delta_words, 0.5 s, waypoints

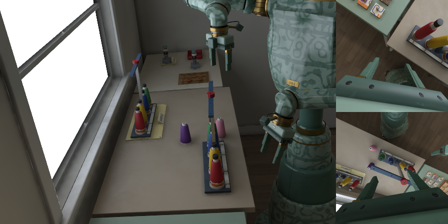R 149 518 1391, -1 100 -3, 54 -2 -84, 80. L 275 761 1106, -32 94 -11, -30 1 95, 70. Base. Camera 936, -5 45 89, 99 11 0

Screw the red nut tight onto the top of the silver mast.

R right 5 up 4 away 6 ccw 3 L right 0 B500500500
